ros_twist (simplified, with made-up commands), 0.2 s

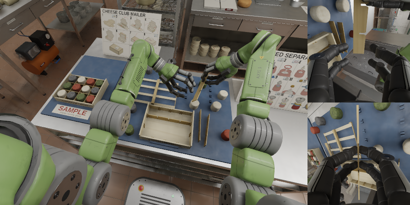R 627 -135 198, 12 48 -87, -24 -83 -50, 0, tips 18 -7 146, 18 6 146, -18 5 146, -18 -7 146. L 521 -49 215, -24 -84 -49, -10 -48 87, 42, tips 18 29 147, 18 -29 147, -18 -29 147, -18 29 147. Base. Head 12 56. Camera 104 14 705, 54 12 -83, 21 -98 0

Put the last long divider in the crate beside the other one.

right_twist: {linear: {x: 0.002, y: 0.003, z: 0.010}, angular: {x: 0.00, y: 0.00, z: 0.00}}
right_gripper: {position: 0.001}
right_thumb: {thumb_x: 0.000, thumb_y: 0.000, thumb_z: 0.000}
right_index: {index_x: 0.000, index_y: 0.000, index_z: 0.000}
right_middle: {middle_x: 0.000, middle_y: 0.000, middle_z: 0.000}
right_ring: {ring_x: 0.000, ring_y: 0.000, ring_z: 0.000}
left_twist: {linear: {x: 0.003, y: 0.000, z: 0.012}, angular: {x: 0.00, y: 0.00, z: 0.00}}
left_gripper: {position: 0.042}
left_thumb: {thumb_x: 0.000, thumb_y: 0.000, thumb_z: 0.000}
left_index: {index_x: 0.000, index_y: 0.000, index_z: 0.000}
left_middle: {middle_x: 0.000, middle_y: 0.000, middle_z: 0.000}
left_ring: {ring_x: 0.000, ring_y: 0.000, ring_z: 0.000}
cmd_vel: {linear: {x: 0.000, y: 0.000}, angular: {z: 0.00}}
head: {pan: 0.00, tilt: 0.00}
